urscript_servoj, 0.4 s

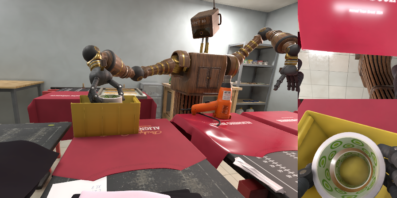R joints 45 66 46 -99 94 -148, 558 -718 124, 54 35 -77, 44 -89 -10, 86, tips 0 -51 145, 23 48 147, 0 53 147, -23 52 147. L joints -10 141 120 -47 58 -68, 434 370 172, 0 0 -100, 0 -100 0, 126, tips 0 76 145, 23 -74 147, 0 -74 147, -23 -74 147. Torso joints 688. Camera 1132 -700 247, -95 23 -20, 23 97 5
servoj([0.7886, 1.1447, 0.8069, -1.7312, 1.6427, -2.5779]) # right
rq_move(80) # right
set_thumb([0.000, -0.051, 0.145]) # right
set_index([0.023, 0.048, 0.147]) # right
set_middle([0.000, 0.053, 0.147]) # right
set_ring([-0.023, 0.052, 0.147]) # right
servoj([-0.1714, 2.4604, 2.1030, -0.8247, 1.0060, -1.1829]) # left
rq_move(0) # left
set_thumb([0.000, 0.076, 0.145]) # left
set_index([0.023, -0.074, 0.147]) # left
set_middle([0.000, -0.074, 0.147]) # left
set_ring([-0.023, -0.074, 0.147]) # left
set_torso([0.688])

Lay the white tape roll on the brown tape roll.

servoj([0.6963, 1.1386, 0.7999, -1.6769, 1.5723, -2.6151]) # right
rq_move(110) # right
set_thumb([0.000, -0.017, 0.139]) # right
set_index([0.023, 0.030, 0.145]) # right
set_middle([0.000, 0.032, 0.146]) # right
set_ring([-0.023, 0.030, 0.146]) # right
servoj([-0.1695, 2.4579, 2.1053, -0.8282, 1.0068, -1.1784]) # left
